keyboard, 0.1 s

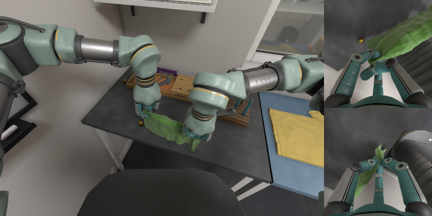R 119 434 278, 7 98 19, -32 21 -92, 2, tips 0 -7 146, 7 8 146, -6 7 145. L -49 420 355, 0 100 0, 92 0 -39, 13, tips 0 -28 101, 6 -1 145, -9 -5 147. Base. Head -1 47. Camera 565, 0 74 68, 100 0 0

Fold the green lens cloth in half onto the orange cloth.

R> a2 f1 s7 k1 j1 x2 L> a2 s7 x13 thumb 0 -1 1
